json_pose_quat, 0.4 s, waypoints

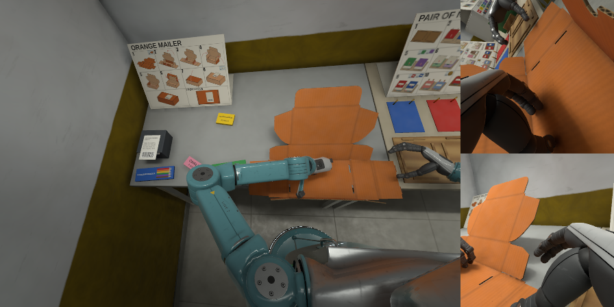R 421 -216 877, -3 82 -57, 93 23 29, 74, tips 15 1 125, 21 91 125, 5 90 126. L 416 54 837, 26 2 -97, -26 97 -4, 42, tips 12 -21 123, 20 -76 125, 4 -79 125. Base. Camera 149 251 1648, 37 16 -91, 5 -99 -15
{"right": {"position": [0.421, -0.216, 0.877], "rotation": [0.271, -0.493, -0.736, -0.377], "gripper": 0.074, "thumb": [0.015, 0.001, 0.125], "index": [0.021, 0.091, 0.125], "middle": [0.005, 0.090, 0.126]}, "left": {"position": [0.416, 0.054, 0.837], "rotation": [0.130, -0.132, 0.983, -0.005], "gripper": 0.042, "thumb": [0.012, -0.021, 0.123], "index": [0.020, -0.076, 0.125], "middle": [0.004, -0.079, 0.125]}, "base": [0.000, 0.000, 0.000]}

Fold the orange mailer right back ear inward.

{"right": {"position": [0.503, -0.202, 0.857], "rotation": [0.353, -0.565, -0.632, -0.397], "gripper": 0.057, "thumb": [0.015, 0.008, 0.125], "index": [0.021, 0.084, 0.126], "middle": [0.005, 0.087, 0.125]}, "left": {"position": [0.415, 0.058, 0.824], "rotation": [0.124, -0.133, 0.983, 0.002], "gripper": 0.049, "thumb": [0.015, -0.016, 0.124], "index": [0.021, -0.079, 0.125]}}
